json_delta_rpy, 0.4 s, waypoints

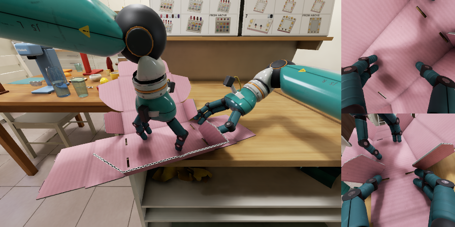R 505 -102 849, -16 79 -59, 99 14 -8, 70, tips 0 -45 146, 12 43 147, -12 41 146. L 454 22 841, 20 -8 -98, -49 -87 -2, 82, tips 0 47 146, 12 -52 147, -12 -51 146. Base. Head 0 30. Camera 197 0 1065, 87 0 -50, 0 -100 0

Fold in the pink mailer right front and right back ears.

{"right": {"position": {"x": 1.2, "y": -4.9, "z": -4.2}, "rotation": {"roll": -0.5, "pitch": 1.5, "yaw": 2.8}, "grip": 0.56, "thumb": {"thumb_x": 0.0, "thumb_y": 1.3, "thumb_z": -1.0}, "index": {"index_x": 0.0, "index_y": -0.2, "index_z": -0.6}, "middle": {"middle_x": 0.0, "middle_y": 3.1, "middle_z": 1.0}}, "left": {"position": {"x": -1.6, "y": 0.7, "z": -10.1}, "rotation": {"roll": 1.0, "pitch": 0.0, "yaw": -0.2}, "grip": 0.70, "thumb": {"thumb_x": 0.0, "thumb_y": 4.9, "thumb_z": 0.1}, "index": {"index_x": 0.0, "index_y": 0.3, "index_z": 0.0}, "middle": {"middle_x": 0.0, "middle_y": -0.2, "middle_z": 1.1}}}
